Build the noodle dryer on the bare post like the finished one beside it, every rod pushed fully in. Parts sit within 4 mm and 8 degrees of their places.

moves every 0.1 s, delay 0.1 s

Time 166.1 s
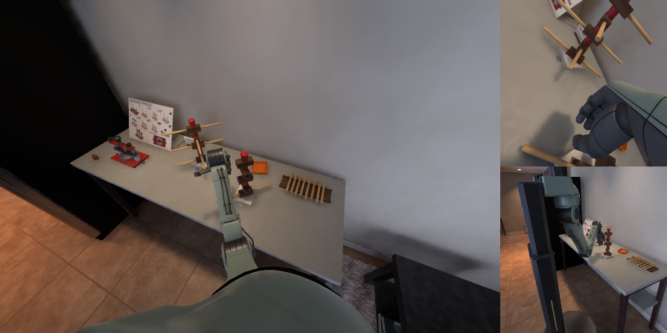C546 R467664394515598489488513598021t519537649i530578650m508576649r486548580e486647304 E523546

R526463528500525501500i500501500r500500501
R536468526500525502500t501506499i500497499m500497499r500500499
R544475522500525502500t500499500i500498500m500499500r500500499
R550481518499525502500
R553487514499525502500r500500501
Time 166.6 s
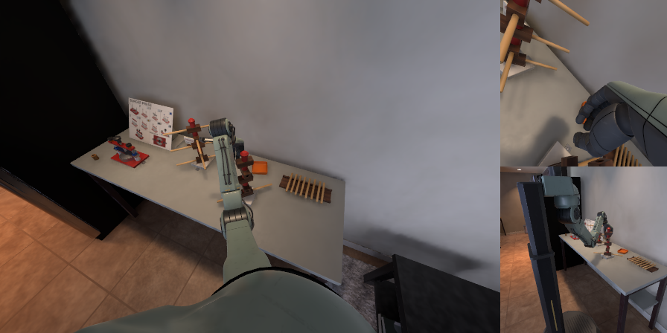C546 R482647407506598483530514594013t520542648i530575649m508573649r487548579e488635317 E523546

R555490511500524502500m500501500
R557494508500523502500
R558498506500523502500
R559502504500522501500t500499500
R559505501500522501500
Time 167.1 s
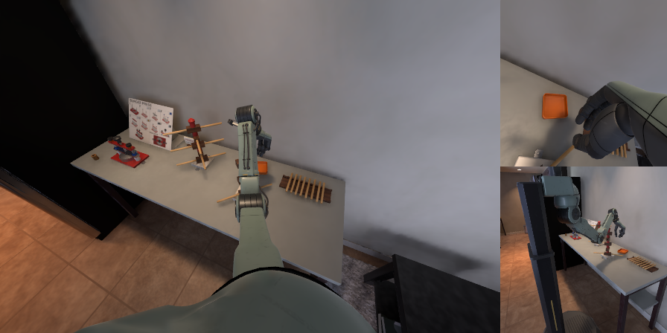C546 R512643412492598482569518570017t519538648i531575650m508575650r486548580e501627326 E523546

R558507499500522501500
R557510497501522500500
R557514495501521499500
R556517494501520499500
R555519492501520499500
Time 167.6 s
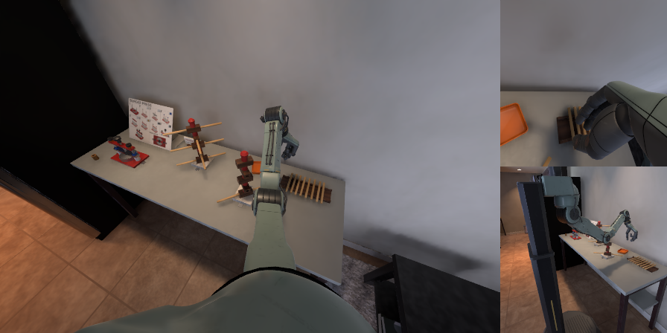C546 R544648411484598488591519536018t519537648i531575650m508575650r486548580e516623327 E523546

R554521489501520499500
R552523487502520499500
R551525485502520498500
R550528483501519498500
R548529481501518498500
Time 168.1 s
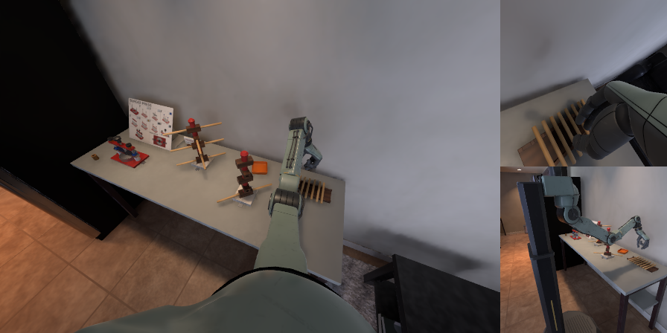C546 R576662404482598497598518496018t519537648i531575650m508575650r486548580e531622324 E523546

R546530478501518497500
R543531477501517497500
R538531477501515497500
R531529480501513498500
R520524487501508498500
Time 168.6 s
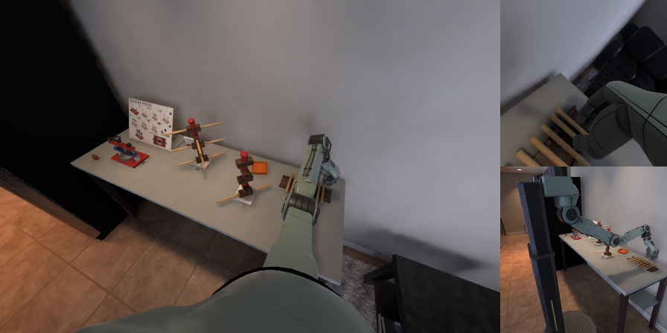C546 R598677393486599503593515468018t519537648i531575650m508575650r486548580e539623320 E523546

R509518494501504499500
R502510498
hold
hold
R502509499500499499500
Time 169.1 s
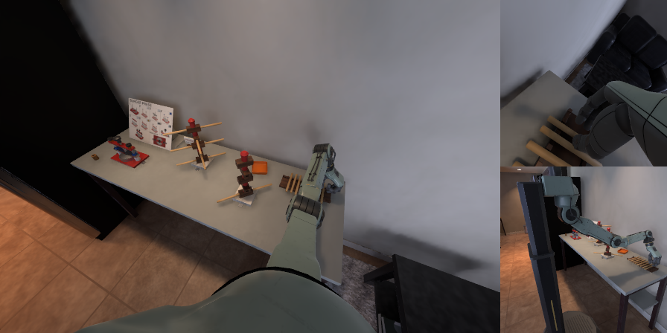C546 R604685390487599506591514460018t519537648i531575650m508575650r486548580e542624318 E523546

R504518498
R504519498
R503513499t500501500i500498500m500498500
R501507499t500504500i500494500m500495500
R499502500t500499500
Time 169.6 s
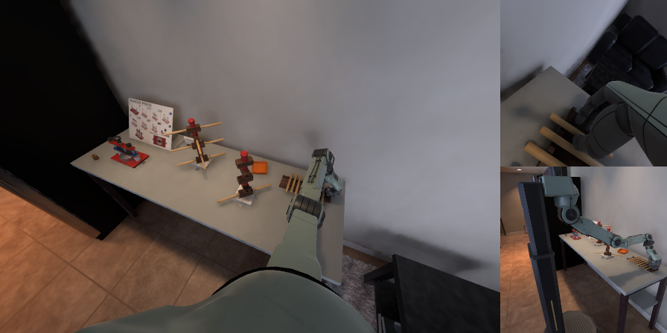C546 R605692389488599505591513461018t519537648i530575650m508574650r486548580e543623318 E523546

Rt500499500i500494500m500495500
Ri500494500m500495500
Ri500494500m500495500
Ri500494499m500495500
Rt500503500i500498499m500499500
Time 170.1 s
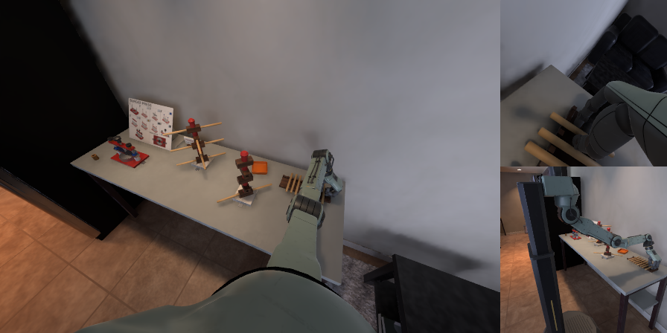C546 R605693389488599506591513461010t519536649i531566651m508567650r486548580e542623318 E523546

Rt501508499i499498499m499499499r500500498
R500499500t502513497i499497499m499497498r500500496
R500491500t502513496i499495498m499496497
R497484499500499500500t501513496i499492497m500493497r500500496
R488481496499498498500t501512497r500500497
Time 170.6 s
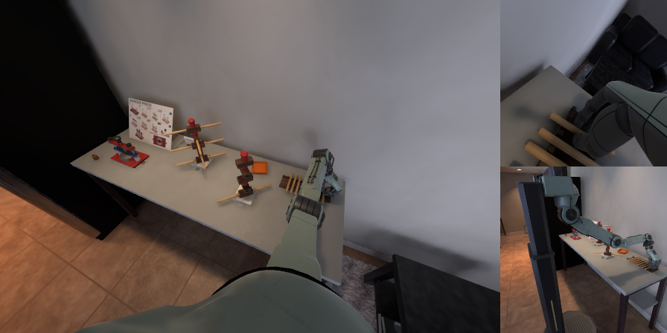C546 R605690389488599506591513461007t519539648i531565650m508566650r487548576e542625317 E523546

R479483492498497497500r500500497
R471486489498497496500i498493498r500501497
R465491486499496496500
R461493483499496495500r500501497
R459493481499495495500
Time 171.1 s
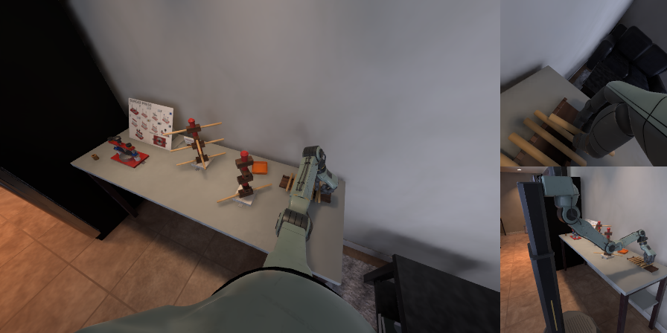C546 R593683385494600504594507466007t519538649i531564650m509565650r486549572e533637311 E523546

R456494481500494495500r500501497
R453494479501494495500
R450493478502493495500
R448492476503491495500r500501499
R446492475503490494500
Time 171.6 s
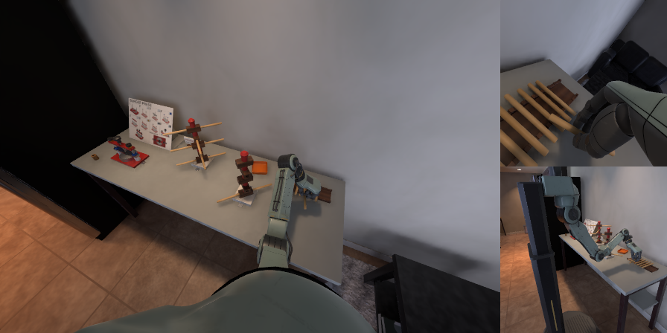C546 R566678373505600507598497478007t519538649i531564650m509565650r486550568e513656291 E523546

R444491474503488493500
R442491474502487493500
R441493477501486492500
R441495481500485491500
R441498486498484490500
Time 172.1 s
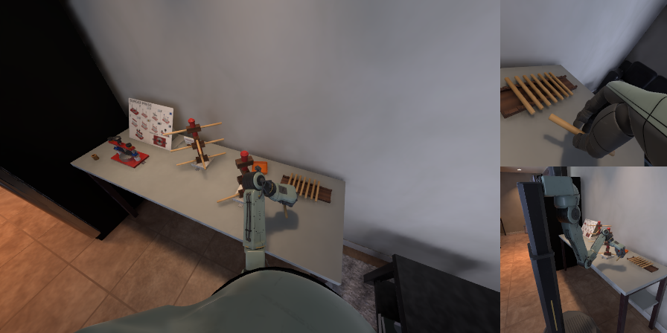C546 R538673361516598514599484499007t519538649i531564650m509565650r486551568e502664274 E523546

R441501491496483489500
R446503496496484489500
R452504499497487490500
R464506503498491493500
R478507507498494496500
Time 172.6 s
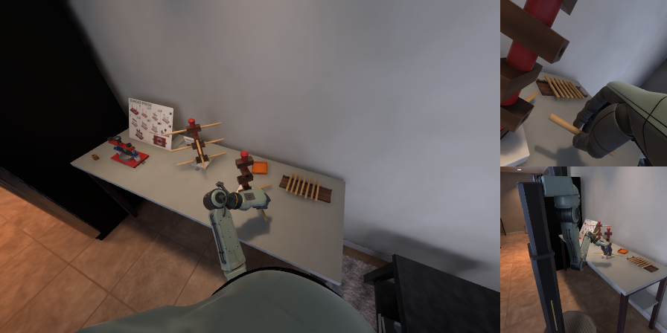C546 R509673357532593516590465527007t519538649i531564650m509565650r486551568e494667263 E523546

R490505507
hold
hold
hold
R500497502503503502500
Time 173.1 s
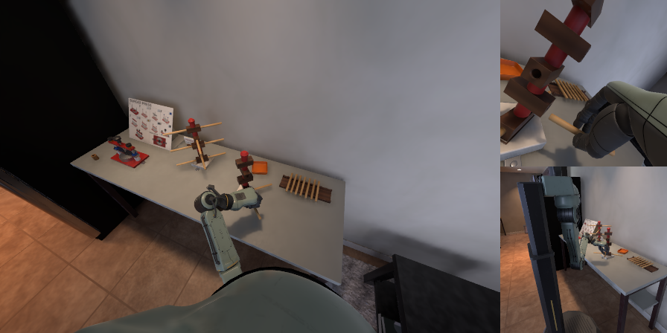C546 R503675359534593516587462532007t519538649i531564650m509565650r486551568e493666264 E523546

R500495504505506503500
R500496504504505502500
R500499503
R499500503
R499500503
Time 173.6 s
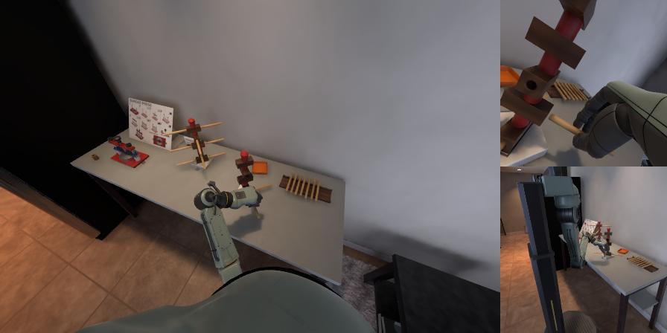C546 R503674361533593519590463525007t519538649i531564650m509565650r486551568e492666266 E523546

R498499505
R498499506
hold
R500500501
hold
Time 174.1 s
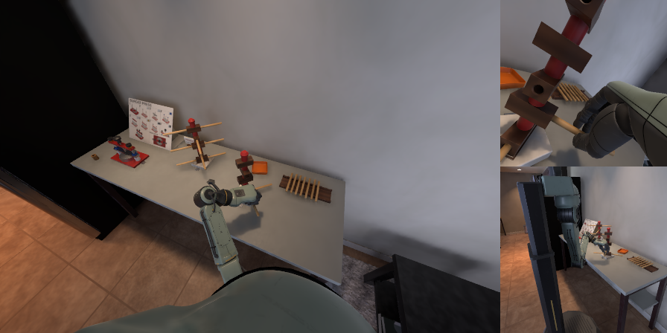C546 R502674363533592519590463525007t519538649i531563650m509565650r486551568e491665268 E523546

hold
R500500503500497500500t503518495i498491497m499493497
R500500507500494500500t503520494i498491496m499492496
R501500508500494500500t503520494i497490496m499491496
R501500508500495500500
R499499506500498500500
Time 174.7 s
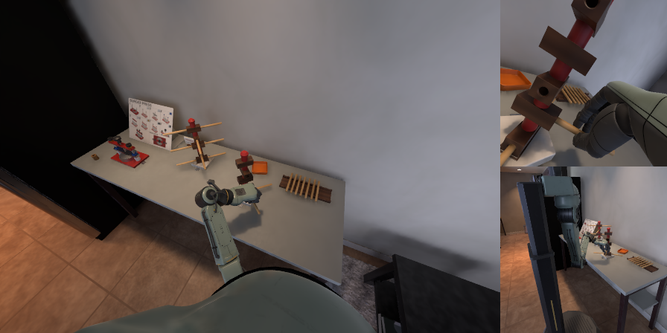C546 R502674366532593521588463531006t519539649i531563650m508565650r486551568e491665268 E523546

R497499504500502500500
R496499503500505499500
R496499503499505499500
R497500503500503500500
R499501502501501501500
